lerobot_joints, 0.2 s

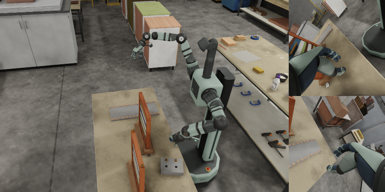R joints 164 23 -12 74 -12 -55 -33, 545 -371 477, 0 0 -100, 94 35 0, 41, tips 12 12 104, 20 66 105, 5 66 105, -8 34 55. L joints 143 72 9 114 32 -28 -131, 360 311 103, -1 1 -100, -18 98 1, 28, tips 13 -19 104, 20 -60 105, 5 -60 105, -8 -33 56. Torso joints 711. Base. Camera 782 1402 1422, -14 -78 -61, -99 16 2
{"right_j1.pos": 163.6, "right_j2.pos": 23.2, "right_j3.pos": -12.4, "right_j4.pos": 74.4, "right_j5.pos": -12.2, "right_j6.pos": -55.1, "right_j7.pos": -32.6, "right_grip.pos": 51, "right_thumb_x.pos": 12.1, "right_thumb_y.pos": 12.3, "right_thumb_z.pos": 104.3, "right_index_x.pos": 19.7, "right_index_y.pos": 65.9, "right_index_z.pos": 105.1, "right_middle_x.pos": 5.4, "right_middle_y.pos": 66.1, "right_middle_z.pos": 105.2, "right_ring_x.pos": -8.2, "right_ring_y.pos": 33.6, "right_ring_z.pos": 55.4, "left_j1.pos": 143.3, "left_j2.pos": 72.4, "left_j3.pos": 9.1, "left_j4.pos": 114.1, "left_j5.pos": 31.7, "left_j6.pos": -27.9, "left_j7.pos": -130.7, "left_grip.pos": 35, "left_thumb_x.pos": 12.7, "left_thumb_y.pos": -19.0, "left_thumb_z.pos": 104.4, "left_index_x.pos": 19.8, "left_index_y.pos": -59.8, "left_index_z.pos": 105.2, "left_middle_x.pos": 5.5, "left_middle_y.pos": -59.5, "left_middle_z.pos": 105.1, "left_ring_x.pos": -8.1, "left_ring_y.pos": -33.4, "left_ring_z.pos": 55.9, "t1.pos": 711.1, "forward.pos": 0.0, "left.pos": 0.0, "turn_left.pos": 0.0}

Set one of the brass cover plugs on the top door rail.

{"right_j1.pos": 163.5, "right_j2.pos": 23.2, "right_j3.pos": -12.4, "right_j4.pos": 74.2, "right_j5.pos": -12.2, "right_j6.pos": -55.2, "right_j7.pos": -32.7, "right_grip.pos": 51, "right_thumb_x.pos": 12.3, "right_thumb_y.pos": 11.9, "right_thumb_z.pos": 104.2, "right_index_x.pos": 19.8, "right_index_y.pos": 65.7, "right_index_z.pos": 105.1, "right_middle_x.pos": 5.5, "right_middle_y.pos": 66.5, "right_middle_z.pos": 105.2, "right_ring_x.pos": -8.2, "right_ring_y.pos": 33.6, "right_ring_z.pos": 54.8, "left_j1.pos": 143.3, "left_j2.pos": 72.3, "left_j3.pos": 9.1, "left_j4.pos": 114.2, "left_j5.pos": 31.7, "left_j6.pos": -27.9, "left_j7.pos": -130.6, "left_grip.pos": 34, "left_thumb_x.pos": 12.9, "left_thumb_y.pos": -19.2, "left_thumb_z.pos": 104.5, "left_index_x.pos": 19.9, "left_index_y.pos": -60.0, "left_index_z.pos": 105.3, "left_middle_x.pos": 5.5, "left_middle_y.pos": -60.0, "left_middle_z.pos": 105.2, "left_ring_x.pos": -8.1, "left_ring_y.pos": -33.9, "left_ring_z.pos": 55.7, "t1.pos": 711.1, "forward.pos": 16.5, "left.pos": 36.6, "turn_left.pos": -2.8}
